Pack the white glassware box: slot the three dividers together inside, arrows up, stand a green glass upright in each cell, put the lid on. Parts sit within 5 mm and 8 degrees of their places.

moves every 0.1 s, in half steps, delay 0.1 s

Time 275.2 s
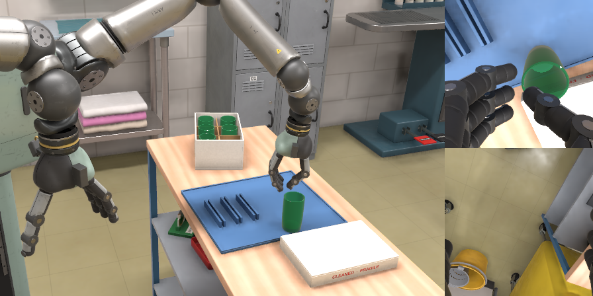C527 R441636435500600501565499576126t500425645i523574647m500574647r477574647e381545393 L547676550490599501599511489007t500513645i523489647m500488647r477489646e493557568

hold
hold
L498508501500502500500t500502500i500498500m500498500r500498500
L498520501t500504500i500496500m500496500r500496500
L498528501i500496500
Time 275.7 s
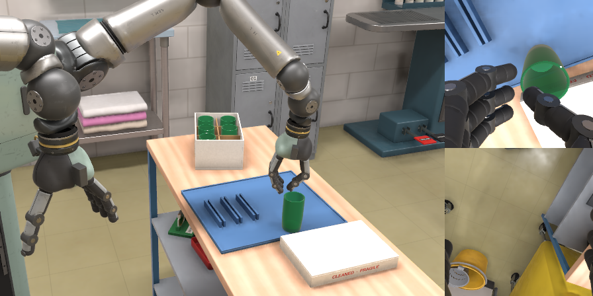C527 R441636435500600501565499576126t500425645i523574647m500574647r477574647e381545393 L547678550490599501599510488008t500513645i523489647m500488647r477488646e494558568

L498530499
L496524501m500499500
L496514501
hold
L498498499
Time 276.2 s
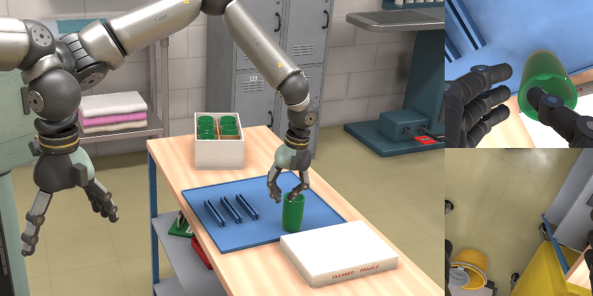C527 R441636435500600501565499576126t500425645i523574647m500574647r477574647e381545393 L547685550490599501599510488015t500517645i523485647m500484647r477485646e496562567

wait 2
Lt500499500i500502500m500502500r500501500
Lt500495500i500505500m500505500r500504500
hold
Lt500495500i500505500m500505500r500505500
Lt500495500i500505500m500505500r500505500
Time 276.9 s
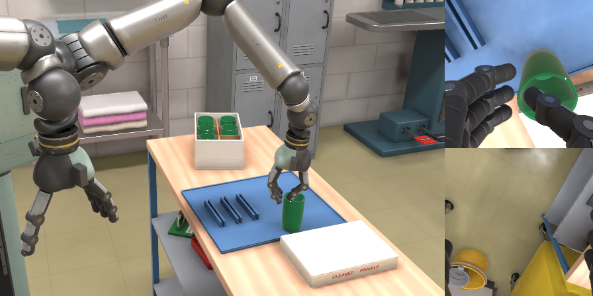C527 R441636435500600501565499576126t500425645i523574647m500574647r477574647e381545393 L547685550490599501599510488007t500513645i523489647m500488647r477488646e496562567

Lt500495500i500505500m500505500r500505500
Lt500495500i500505500m500505500r500505500
Lt500499500i500501500m500502500r500502500
Lt500491495i500504498m500506497r500504498
Lt500482489i500509495m500511494r500508495
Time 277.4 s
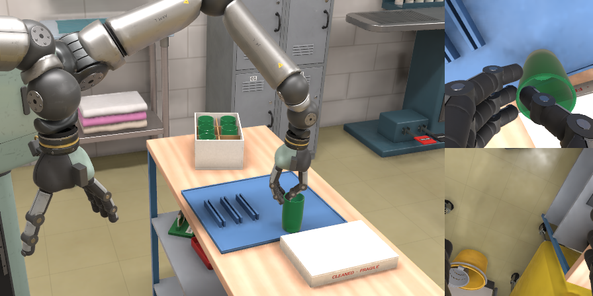C527 R441636435500600501565499576126t500425645i523574647m500574647r477574647e381545393 L547685550490599501599510488000t500510645i523494647m500492647r477494646e496562567

L498496501t500475484i500512493m500515492r500511494
L498484501t500478486i500509495
L496468501t500479488m500518492r500507497
L495446504
L491426511t500480488i500506497
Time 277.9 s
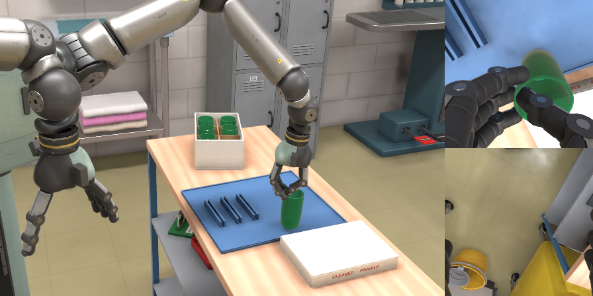C527 R441636435500600501565499576126t500425645i523574647m500574647r477574647e381545393 L547681550490599501599510488000t500506643i523500643m500492647r477499643e495561568

L485414529
L477412550
L467426569
L461442584
L459460592500498500500
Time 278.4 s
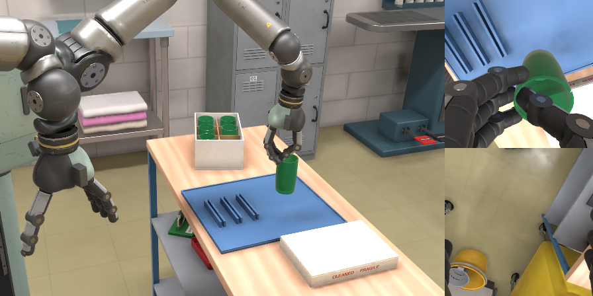C527 R441636435500600501565499576126t500425645i523574647m500574647r477574647e381545393 L541661563490600501599510488000t500506643i523500643m500491647r477499644e484548575

L458472595
L457484597
L455492598
L455496598m500519491r500507496
L455498600
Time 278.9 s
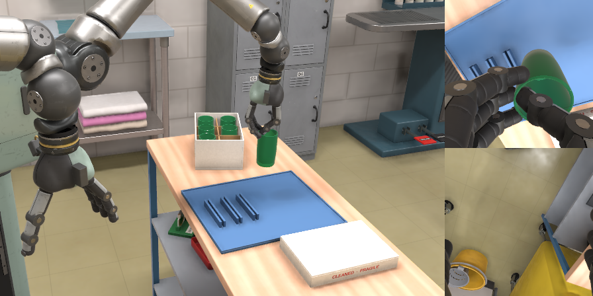C527 R441636435500600501565499576126t500425645i523574647m500574647r477574647e381545393 L530656589490600500599510489000t500506643i523500643m500491647r477499644e471542587

L456498602502498499500
L455498600
L455498600
L457498599
L455498600
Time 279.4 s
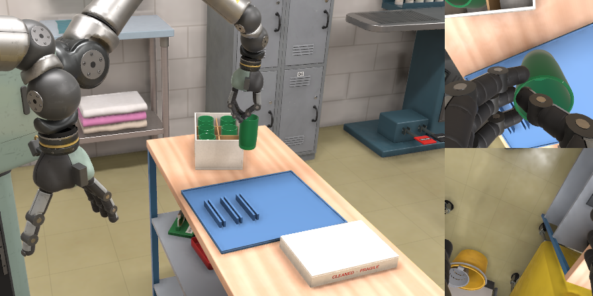C527 R441636435500600501565499576126t500425645i523574647m500574647r477574647e381545393 L518657616490600501599510490000t500506643i523500643m500492647r477499643e462541594

L457498597t500481489i500506498
L460498588500498500500
L467498574
L475498553
L482496534
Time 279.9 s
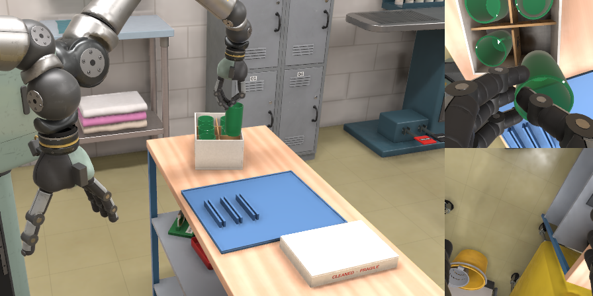C527 R441636435500600501565499576126t500425645i523574647m500574647r477574647e381545393 L508657640490600500599510491000t500506643i523500644m500492647r477499643e459543599

L490496515
hold
Li500506497m500520490r500507497
hold
L496498501
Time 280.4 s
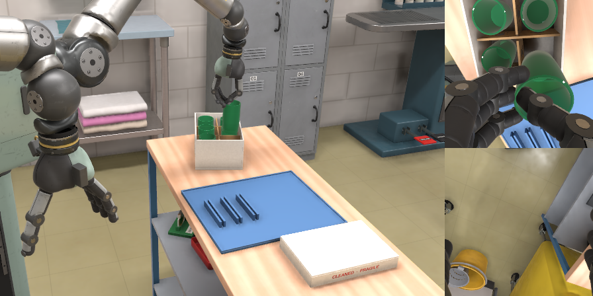C527 R441636435500600501565499576126t500425645i523574647m500574647r477574647e381545393 L507657643490600500599510491000t500506643i523500644m500492647r477499643e458544599

L497508503501500496500
L499518502502500493500
L498530501
L498540501501500498500
L498554501
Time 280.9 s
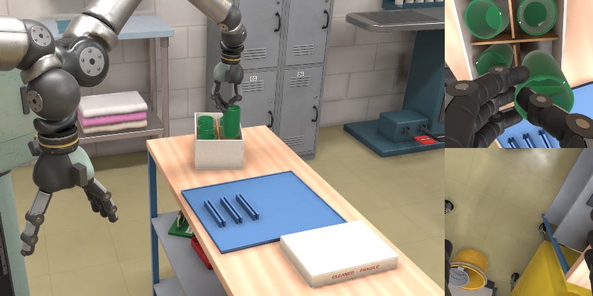C527 R441636435500600501565499576126t500425645i523574647m500574647r477574647e381545393 L507663643493600501599507491000t500506643i523500644m500492647r477499644e458546601

L498564499
L498560499
L498552499
L498544499
L498536499
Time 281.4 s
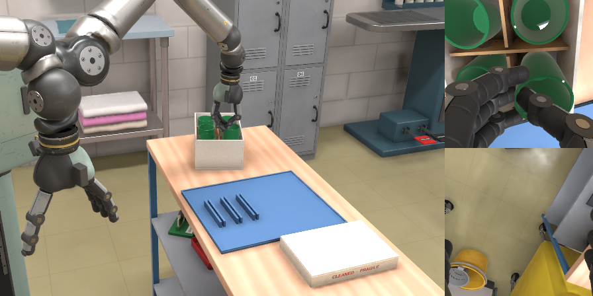C527 R441636435500600501565499576126t500425645i523574647m500574647r477574647e381545393 L507679643493600501599507491000t500506643i523500644m500492647r477499644e462555606

L498528501
L498520501
L498514499
L498508499
L498504501
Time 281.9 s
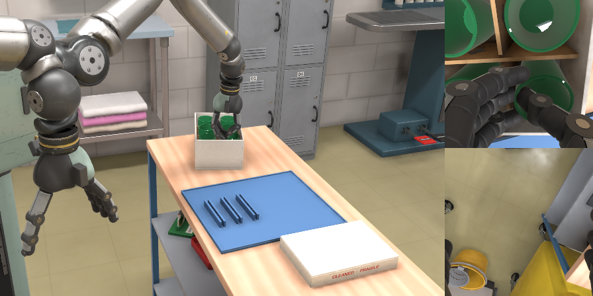C527 R441636435500600501565499576126t500425645i523574647m500574647r477574647e381545393 L507686643493600502599507491000t500506643i523500644m500492647r477499644e464561608

Lt500481490i500507496r500508496
L498498499
hold
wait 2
L496500501t500490495i500503498m500511495r500504498
Lt500501500i500501500m500501500r500501500
